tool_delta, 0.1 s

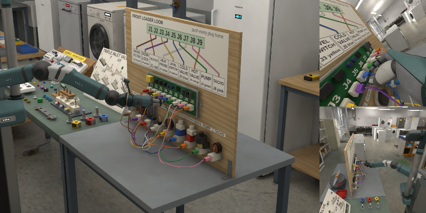R 5 740 2212, 85 14 52, 52 0 -85, 12, tips 15 28 125, 15 65 125, 7 43 75. Base. Camera 995, 0 33 94, 100 1 0

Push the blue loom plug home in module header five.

R501500510500500500501t500500500i500500501m500500500 B500500500
